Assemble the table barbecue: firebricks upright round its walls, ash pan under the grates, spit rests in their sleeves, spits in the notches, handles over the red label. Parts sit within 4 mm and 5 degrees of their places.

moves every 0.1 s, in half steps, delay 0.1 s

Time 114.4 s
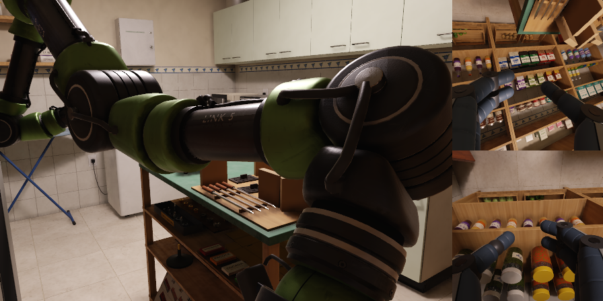C512 R519564290506599492581500558032t500475646i512524647m488524647e467510365 L470538516572560465562466570033t500526646i512475647m488475647e337534508

hold
B501502504
B502509515
B505519532
B507529548
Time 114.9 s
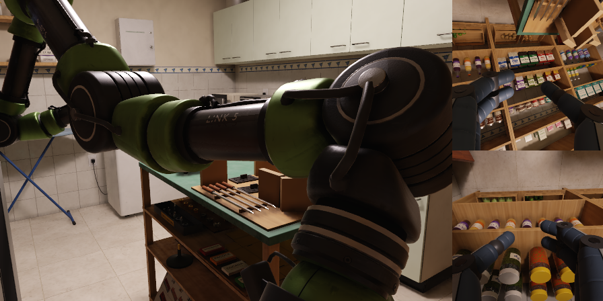C512 R522564293506600492580499559032t500475646i512524647m488524647e468510367 L469538518573560467561466571033t500526646i512475647m488475647e336534509

L494502515 B508537560
B508542568
B509544572
B509542571
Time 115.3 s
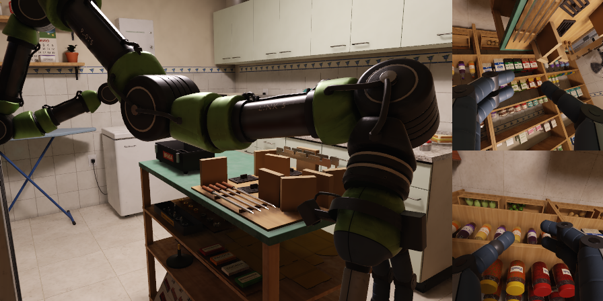C512 R543564334507599493570500572032t500475646i512524647m488524647e478511398 L455538547577560478549466581033t500526646i512475647m488475647e325534515

B508538564
B507531553
B505523539
B503513522
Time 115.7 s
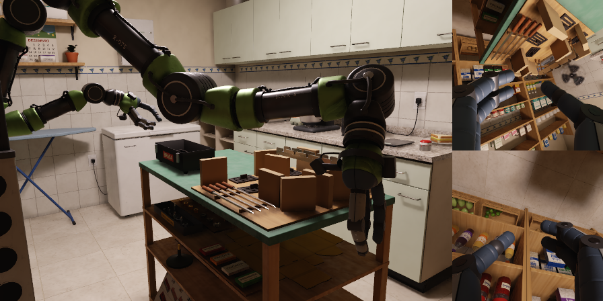C512 R559563383509599494555500583032t500475646i512524647m488524647e484510433 L433538577580560493533466588033t500526646i512475647m488475647e311534521

B502506512
B506507516
B512515531
B517524547
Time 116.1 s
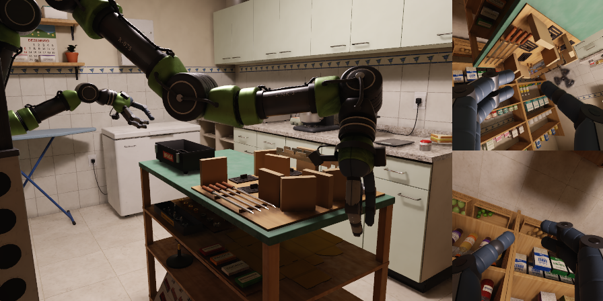C512 R562564397509599495551499586032t500475646i512524647m488524647e485510444 L426538583580560498528466590033t500526646i512475647m488475647e308534522

B521530560
B524535569
B525537572
B524536571
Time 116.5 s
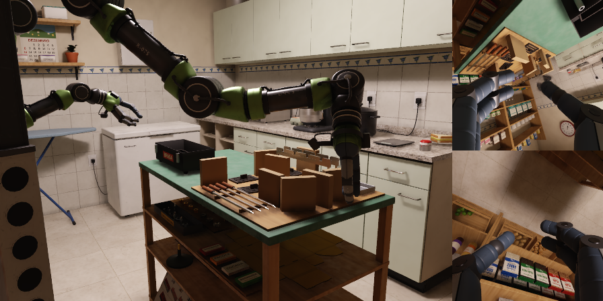C512 R572564445510599497536499593032t500475646i512524647m488524647e487511478 L407538606579560510513466593033t500526646i512475647m488475647e301534526

B522531564
B518525554
B513518539
B507511522
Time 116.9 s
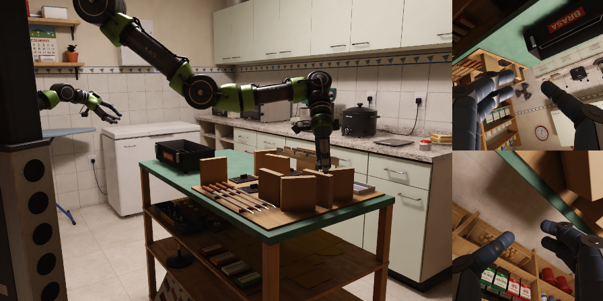C512 R573563500510599498518500598032t500475646i512524647m488524647e484510516 L381538628576560524496466594033t500526646i512475647m488475647e291534529

B505505511
B508505516
B516509531
L497502505500500500500 B525515548
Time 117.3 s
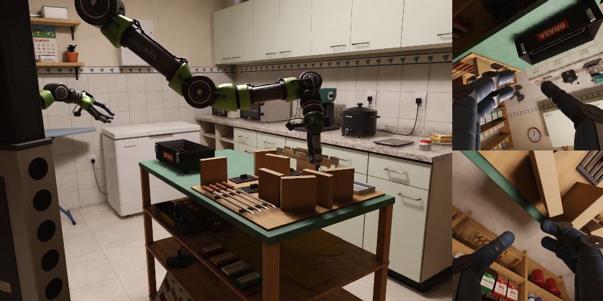C512 R572564515510599499513499599032t500475646i512524647m488524647e482510528 L373538632575560529491466594033t500526646i512475647m488475647e288534530

B532519560
B536522568
B537523571
B536523570
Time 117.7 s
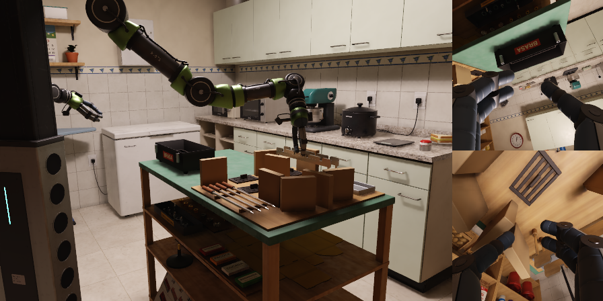C512 R567564564510599501497499600032t500475646i512524647m488524647e476510562 L352538649569560541476466591033t500526646i512475647m488475647e286534533

B532521564
B526517554
L500496491 B519512539
B511506522
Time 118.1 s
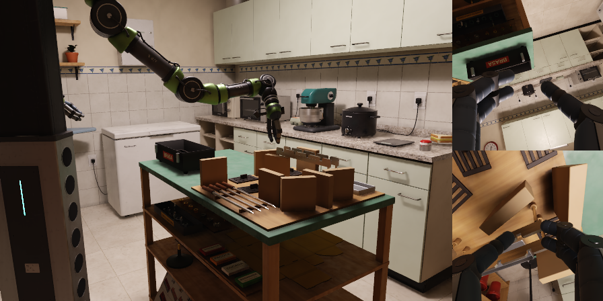C512 R552564619510599502478500598032t500475646i512524647m488524647e464510599 L325538662560560552460466585033t500526646i512475647m488475647e281534536

hold
hold
hold
hold
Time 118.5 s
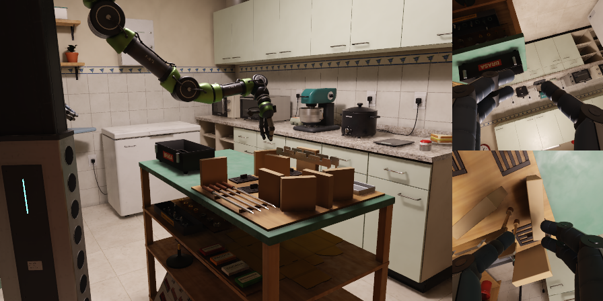C512 R548564629510599503475500597032t500475646i512524647m488524647e460510607 L319538664558560555457466583033t500526646i512475647m488475647e280534536

hold
hold
hold
hold
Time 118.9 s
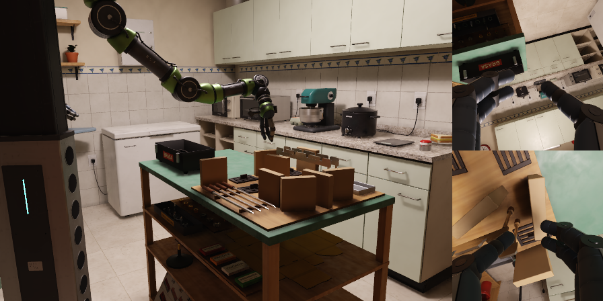C512 R548564629510599503475500597032t500475646i512524647m488524647e460510607 L320538664558560555457466583033t500526646i512475647m488475647e280534537

hold
hold
hold
hold
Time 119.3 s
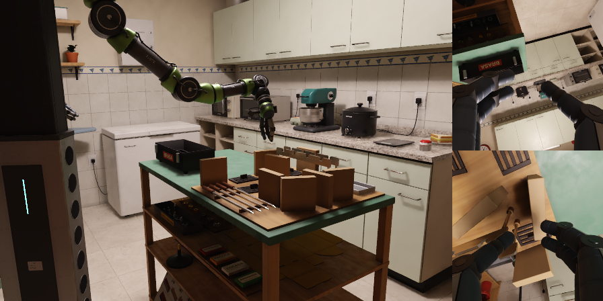C512 R548564629510599503475500597032t500475646i512524647m488524647e460510607 L320538664558560555457466583033t500526646i512475647m488475647e280534537

hold
R488498523500498500500
R481500542500496500500
R480500543498494499500
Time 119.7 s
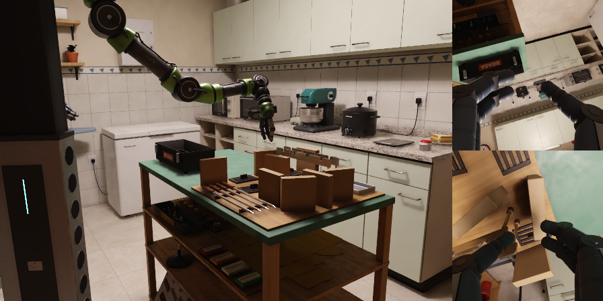C512 R548564630510599503475500597032t500475646i512524647m488524647e460510607 L320538664558560555457466583033t500526646i512475647m488475647e280534537

hold
R493498510501498498500
hold
hold
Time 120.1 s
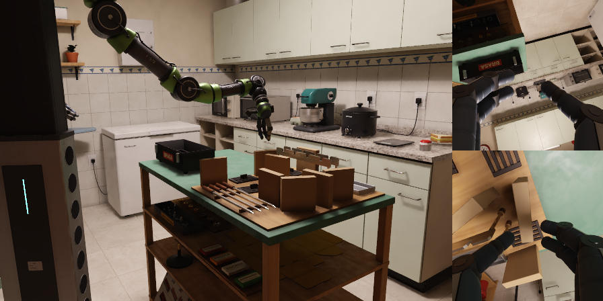C512 R546564635510599502472501596032t500475646i512524647m488524647e459510610 L320538664558560555457466583033t500526646i512475647m488475647e280534537

hold
R499536493500500500500
R498572490
R498590487
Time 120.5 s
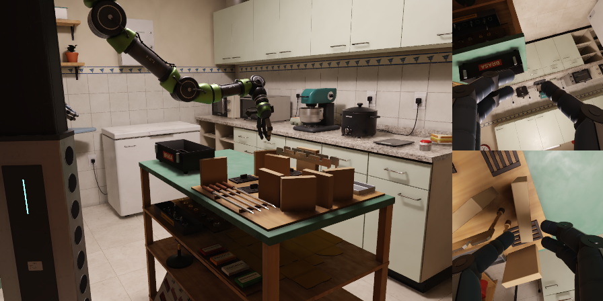C512 R546565635510599503472500596032t500475646i512524647m488524647e459510610 L320538664558560555457466583033t500526646i512475647m488475647e280534537

R498582490
R497564492
R498550495
R497530496
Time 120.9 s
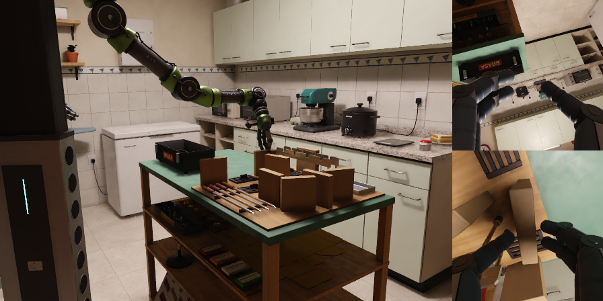C512 R546578634510599503472500596032t500475646i512524647m488524647e460509609 L320538664558560555457466583033t500526646i512475647m488475647e280534537

hold
hold
hold
R496498498
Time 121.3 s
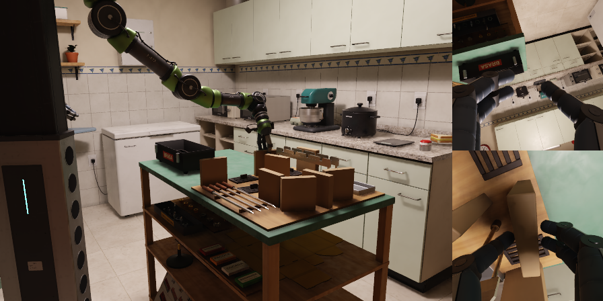C512 R546583634510599503472500596032t500475646i512524647m488524647e461508610 L320538664558560555457466583033t500526646i512475647m488475647e280534537

hold
Rt500504500i500496500m500496500
Rt500505500i500495500m500495500
Rt500505500i500495500m500495500
Rt500505500i500495500m500495500
Rt500500499i500495500m500495500
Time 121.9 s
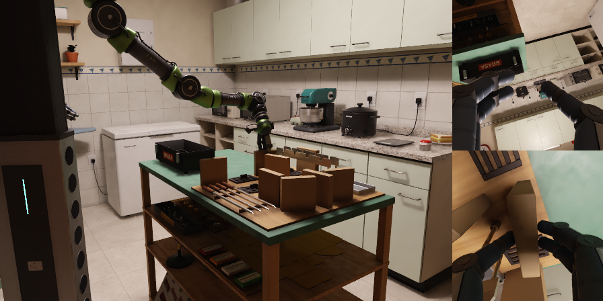C512 R546583634510599503472500596024t500479646i512520647m488520647e460508610 L320538664558560555457466583033t500526646i512475647m488475647e280534537

Rt500507497i500495498m500495498
Rt500516493i500489495m500489495
R499498497t500524489i500484493m500484493
R499496497t500524489i500483493m500483493
Rt500525488i500481492m500481492
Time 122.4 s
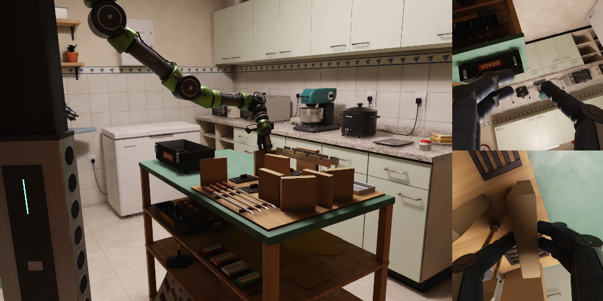C512 R546583634510599503472500596019t500481644i512518646m488518646e460508610 L320538664558560555457466583033t500526646i512475647m488475647e280534537

R499492497m500480492
R499478497t500525488
R499456497
R499418497
R496386498
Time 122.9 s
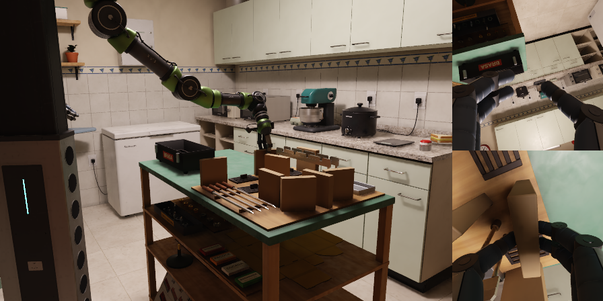C512 R546581634510599503472500596019t500482644i512518646m488518646e460509609 L320538664558560555457466583033t500526646i512475647m488475647e280534537

R495360497
R495350497
R496346498
R493354501500496500500
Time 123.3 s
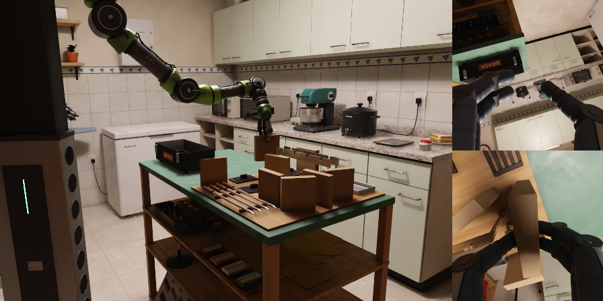C512 R546563634511599503472500596019t500482644i512518646m488518646e459511609 L320538664558560555457466583033t500526646i512475647m488475647e280534536

R468376515500486500500
R436406532500474500500t500524489
R402444550499462502500
R380470562500454500500
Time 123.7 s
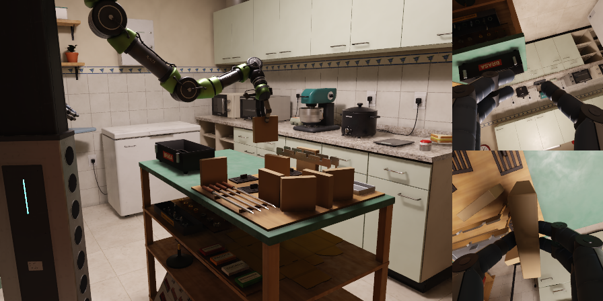C512 R543543636510599504467500594019t500482644i512518646m488518646e458511610 L320538664558560555457466583033t500526646i512475647m488475647e280534536

R367488568502450501500
R365496569502448501500
R365498569501448503500
R366500570501446503500
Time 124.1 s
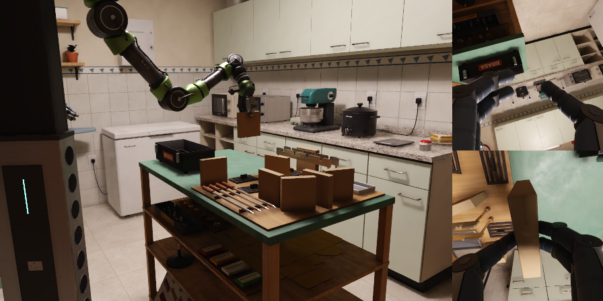C512 R524540647509599507444500583019t500482644i512518646m488518646e445520611 L320538664558560555457466583033t500526646i512475647m488475647e280534537

R366500570501446503500
R366500570502446501500
R364500571500446500500
R364500571500446500500
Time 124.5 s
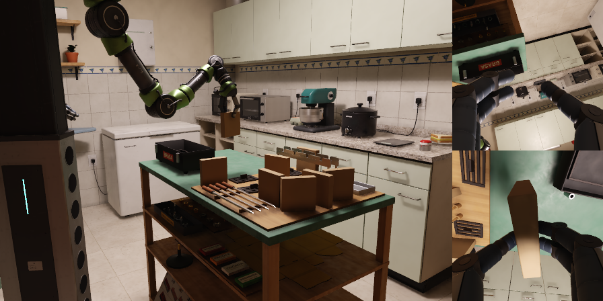C512 R504541658506599509423499563019t500482644i512518646m488518646e432527611 L320538664558560555457466583033t500526646i512475647m488475647e280534536

R364498571502448501500
R366498570501448503500
R366498570501448503500
R365500569501446503500
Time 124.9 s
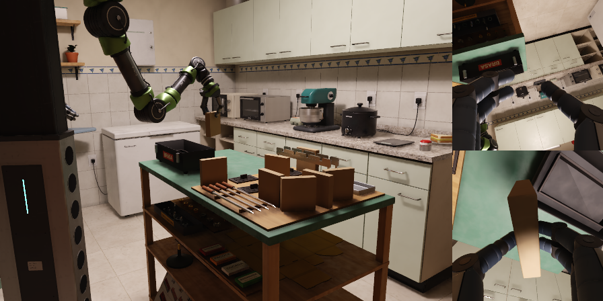C512 R483542670503599510408499539019t500482644i512518646m488518646e422531611 L320538664558560555457466583033t500526646i512475647m488475647e280534536

R365498569502446501500
R364498571502446501500
R366498572501446503500
R366498572501446503500
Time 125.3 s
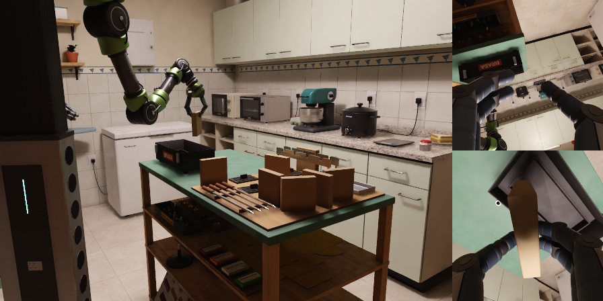C512 R462543682500599511401499511019t500482644i512518646m488518646e413533612 L320538664558560555457466583033t500526646i512475647m488475647e280534537

R366498572501448503500t500523490m500480491
R366498570502448501500
R366498570502448501500
R366498570502446501500
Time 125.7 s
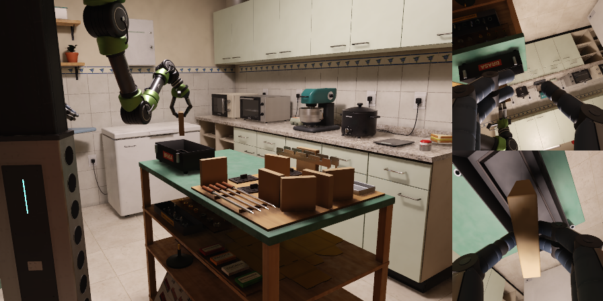C512 R441544694496599510402498482019t500482644i512518646m488518646e407533614 L320538664558560555457466583033t500526646i512475647m488475647e280534536

R366500572501446503500
R373498567499448502500
R407498549499462502500
R446496526
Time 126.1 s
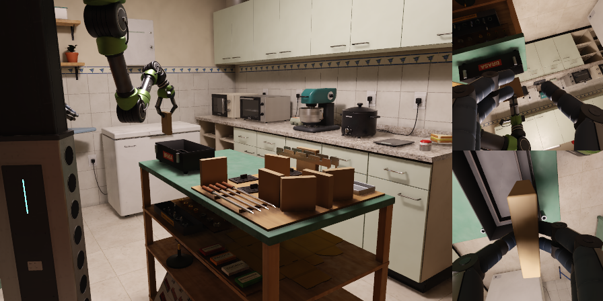C512 R421544706493599508411497455019t500482644i512518646m488518646e401531618 L320538664558560555457466583033t500526646i512475647m488475647e280534536

R480496508502492501500
R496494500
hold
hold
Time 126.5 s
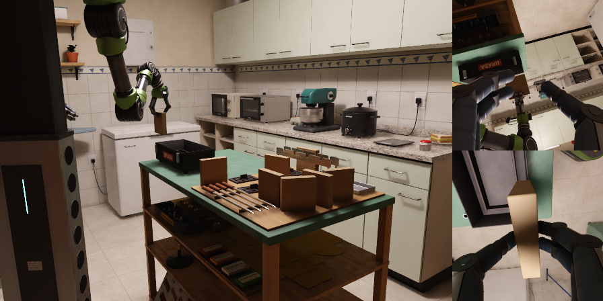C512 R414545709492599507416497446019t500482644i512518646m488518646e399530620 L319538664558560555457466583033t500526646i512475647m488475647e280534536

R499494497
hold
R501502498
R504516497
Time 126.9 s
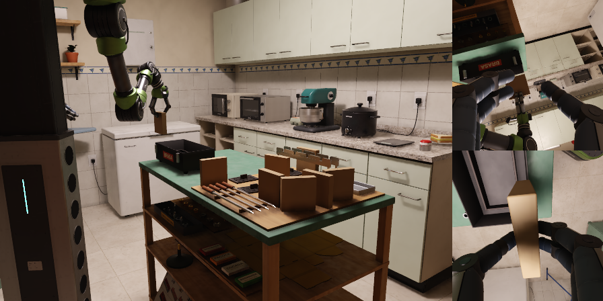C512 R414544709492599507416497446019t500482644i512518646m488518646e399530620 L320538664558560555457466583033t500526646i512475647m488475647e280534536

R506528497501502498500
R508536497
R510550498500502500500
R509570500498500504500
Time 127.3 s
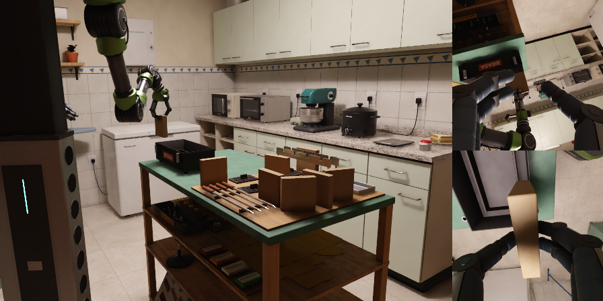C512 R415549710492599507415497447019t500482644i512518646m488518646e399531619 L320538664558560555457466583033t500526646i512475647m488475647e280534536

R506578501496500507500
R500572500496500507500
R496562498496500507500
R495554497
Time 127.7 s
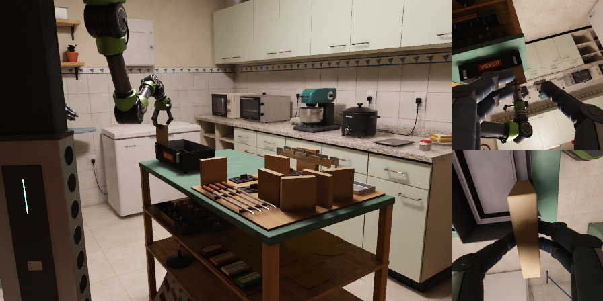C512 R416562710489599505415494447019t500482644i512518646m488518646e400532616 L320538664558560555457466583033t500526646i512475647m488475647e280534536

R495552497499500502500
R495552497
R495550497502500496500
R494548495505500496500
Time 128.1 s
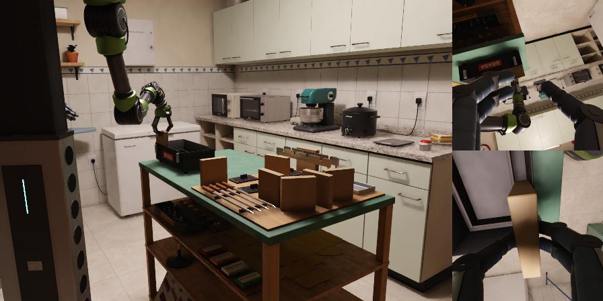C512 R415571710488599504415492447019t500482644i512517646m488518646e400533614 L320538664558560555457466583033t500526646i512475647m488475647e280534536

R494546495505500494500
R495540493505500494500
R495530493505500494500
R497518494
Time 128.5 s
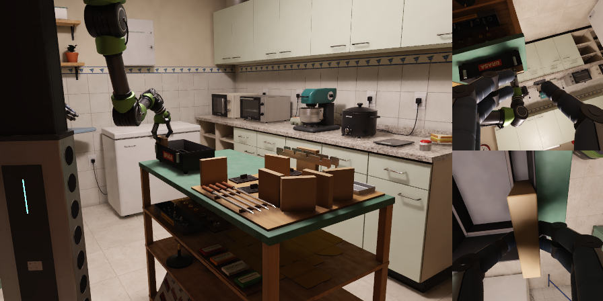C512 R414579710491599507415496447019t500482644i512518646m488518646e399535611 L320538664558560555457466583033t500526646i512475647m488475647e280534536

hold
hold
hold
R498502499t500517493i500485494m500484493
Rt500506498i500495498m500495498
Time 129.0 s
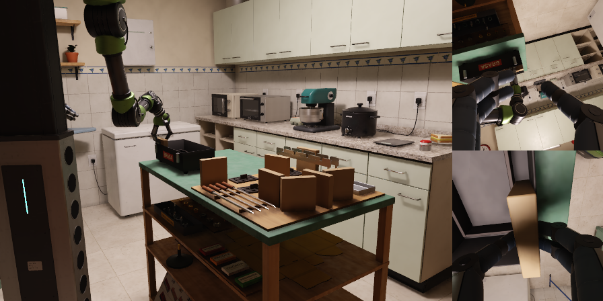C512 R414580710493599508415498447019t500481644i512517646m488518646e399535610 L320538664558560555457466583033t500526646i512475647m488475647e280534536

Rt500499500i500501500m500501500
R499500497500500500500t500498500i500502500m500502500
Rt500497500i500503500m500503500
Ri500503500m500503500
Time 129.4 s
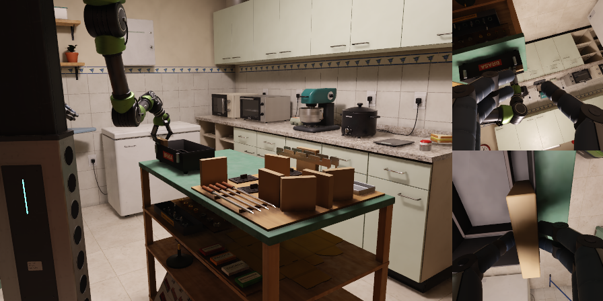C512 R414580710493599508415498447024t500479645i512519646m488519646e399535610 L319538664558560555457466583033t500526646i512475647m488475647e280534537

Rt500498500
Rt500499500i500502500m500502500
Rt500499500i500502500m500502500
Rt500498501i500502501
R501496498i500502501m500502501
R500484500
